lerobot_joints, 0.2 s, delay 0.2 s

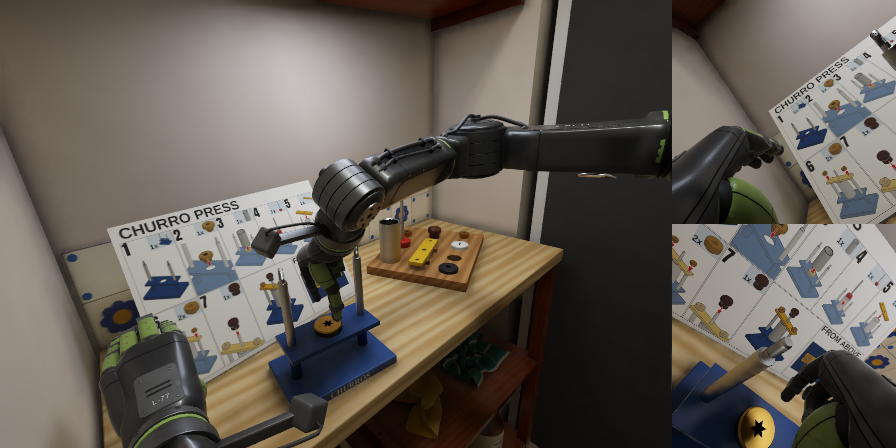R joints 90 -6 -93 83 56 -101 100, 478 96 125, -4 -9 -99, 97 -26 -1, 34, tips 15 12 124, 15 78 125, 6 45 64, -10 42 57, -22 42 52. L joints -1 15 23 120 54 -43 -30, 511 319 131, 76 -14 -64, -63 11 -77, 96, tips 15 12 123, 21 -106 124, 4 -106 125, -13 -107 122, -28 -104 102. Torso joints 397. Base. Camera 143 383 407, 68 -66 -32, -72 -69 -9
{"right_j1.pos": 90.3, "right_j2.pos": -5.8, "right_j3.pos": -92.7, "right_j4.pos": 83.2, "right_j5.pos": 56.1, "right_j6.pos": -100.6, "right_j7.pos": 99.7, "right_grip.pos": 36, "right_thumb_x.pos": 15.5, "right_thumb_y.pos": 12.4, "right_thumb_z.pos": 124.2, "right_index_x.pos": 15.0, "right_index_y.pos": 78.5, "right_index_z.pos": 125.2, "right_middle_x.pos": 6.3, "right_middle_y.pos": 44.6, "right_middle_z.pos": 63.7, "right_ring_x.pos": -10.0, "right_ring_y.pos": 42.5, "right_ring_z.pos": 56.6, "right_little_x.pos": -21.9, "right_little_y.pos": 41.6, "right_little_z.pos": 51.6, "left_j1.pos": -0.9, "left_j2.pos": 14.5, "left_j3.pos": 22.7, "left_j4.pos": 120.1, "left_j5.pos": 53.5, "left_j6.pos": -43.0, "left_j7.pos": -29.8, "left_grip.pos": 100, "left_thumb_x.pos": 15.1, "left_thumb_y.pos": 12.0, "left_thumb_z.pos": 123.1, "left_index_x.pos": 21.1, "left_index_y.pos": -105.7, "left_index_z.pos": 124.2, "left_middle_x.pos": 4.0, "left_middle_y.pos": -106.2, "left_middle_z.pos": 125.3, "left_ring_x.pos": -12.5, "left_ring_y.pos": -106.9, "left_ring_z.pos": 121.5, "left_little_x.pos": -28.1, "left_little_y.pos": -104.4, "left_little_z.pos": 102.2, "t1.pos": 397.3, "forward.pos": 0.0, "left.pos": 0.0, "turn_left.pos": 0.0}

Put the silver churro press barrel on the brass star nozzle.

{"right_j1.pos": 96.2, "right_j2.pos": 2.2, "right_j3.pos": -88.8, "right_j4.pos": 82.2, "right_j5.pos": 59.6, "right_j6.pos": -99.3, "right_j7.pos": 90.4, "right_grip.pos": 38, "right_thumb_x.pos": 15.5, "right_thumb_y.pos": 10.4, "right_thumb_z.pos": 124.2, "right_index_x.pos": 15.0, "right_index_y.pos": 81.7, "right_index_z.pos": 125.2, "right_middle_x.pos": 6.3, "right_middle_y.pos": 43.6, "right_middle_z.pos": 72.9, "right_ring_x.pos": -10.0, "right_ring_y.pos": 40.5, "right_ring_z.pos": 63.6, "right_little_x.pos": -21.7, "right_little_y.pos": 39.8, "right_little_z.pos": 56.4, "left_j1.pos": -0.9, "left_j2.pos": 14.5, "left_j3.pos": 22.6, "left_j4.pos": 120.1, "left_j5.pos": 53.4, "left_j6.pos": -43.0, "left_j7.pos": -29.8, "left_grip.pos": 100, "left_thumb_x.pos": 15.1, "left_thumb_y.pos": 12.0, "left_thumb_z.pos": 123.1, "left_index_x.pos": 21.1, "left_index_y.pos": -105.7, "left_index_z.pos": 124.2, "left_middle_x.pos": 4.0, "left_middle_y.pos": -106.2, "left_middle_z.pos": 125.3, "left_ring_x.pos": -12.5, "left_ring_y.pos": -106.9, "left_ring_z.pos": 121.5, "left_little_x.pos": -28.1, "left_little_y.pos": -104.4, "left_little_z.pos": 102.2, "t1.pos": 397.1, "forward.pos": 0.0, "left.pos": -0.1, "turn_left.pos": 0.0}
